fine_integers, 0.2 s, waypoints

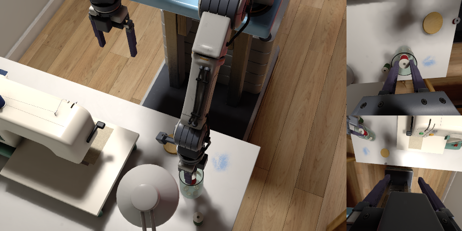R 605 -71 370, 0 0 -100, 0 -100 0, 80. L 763 194 114, 0 0 -100, -100 0 0, 29. Camera 1147 350 1150, -45 -23 -86, -39 92 -4
60482,-7135,37022,31416,3,4,8000,76304,19448,11375,-22221,22190,56,2875

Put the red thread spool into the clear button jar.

60471,-7139,37032,31415,2,1,8000,76247,19445,9436,-22207,22180,29,2000
